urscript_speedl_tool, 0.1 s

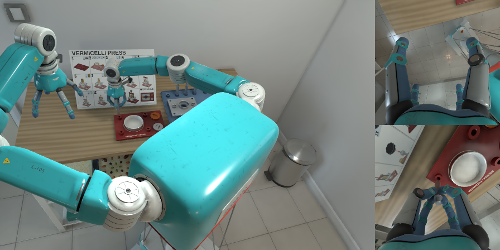R -245 857 891, -1 100 1, 10 1 -100, 10, tips 0 -10 124, 12 0 124, 0 14 124, -12 0 123. L -338 564 571, 0 100 0, 67 0 74, 126, tips 0 73 123, 73 0 123, 0 -73 123, -73 0 123. Base. Camera 973, 9 73 68, 99 -12 0

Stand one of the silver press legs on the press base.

speedl(in_tool([0.015, 0.000, 0.046, 0.00, 0.00, 0.00]), a=5) # right
rq_move(255) # right
set_thumb([0.000, 0.000, 0.000]) # right
set_index([0.000, 0.000, 0.000]) # right
set_middle([0.000, 0.000, 0.000]) # right
set_ring([0.000, 0.000, 0.000]) # right
speedl(in_tool([0.000, 0.000, 0.000, 0.00, 0.00, 0.00]), a=5) # left
rq_move(0) # left
set_thumb([0.000, 0.000, 0.000]) # left
set_index([0.000, 0.000, 0.000]) # left
set_middle([0.000, 0.000, 0.000]) # left
set_ring([0.000, 0.000, 0.000]) # left
set_base([0.000, 0.000, 0.00])
